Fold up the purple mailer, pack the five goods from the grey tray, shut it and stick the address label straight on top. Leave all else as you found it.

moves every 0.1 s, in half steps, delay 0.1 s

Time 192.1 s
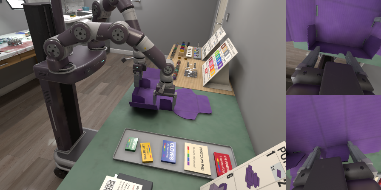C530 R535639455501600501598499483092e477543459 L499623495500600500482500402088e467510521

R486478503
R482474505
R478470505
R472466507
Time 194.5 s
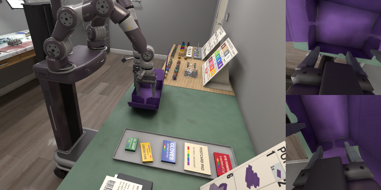C530 R509625460501600500598499481072e461517461 L499623494500600500481500402088e467511521

hold
L494516502
hold
hold
L494472504
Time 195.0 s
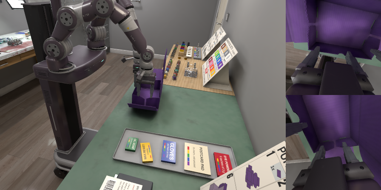C530 R508625460499600501598501481058e461517461 L499623494501600500481500402088e467511521

L497432512498498502460
L516426535492500502460
L531450560488500503460
L540476578488498503468
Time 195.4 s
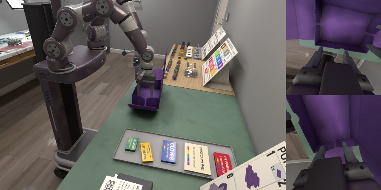C530 R509625460500600501598500481058e461517461 L500612498500600498481498402052e463504528

L544492586488500503500
L547498588488500503500
L547498588488500501500
L545498588488500501500
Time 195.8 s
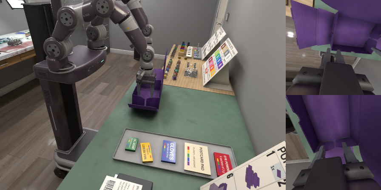C530 R509625460500600501598500481058e461517461 L510609516497599487482487402020e467502540

L545498590490500503500
L545500590490500503500
L544502586488498501500
L542516580488498501500
